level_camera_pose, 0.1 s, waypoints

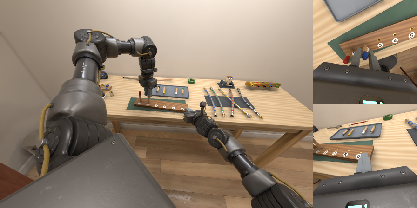R 187 501 537, -20 33 92, 98 0 21, 0. L -51 449 619, 0 100 -1, 72 0 -69, 23. Camera 534, 0 65 76, 100 0 0
R547625384480533592598500521000 L487612405500600499572500431023

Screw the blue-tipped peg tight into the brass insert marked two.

R547627384481534592598500520000 L487612405500600499600500494023
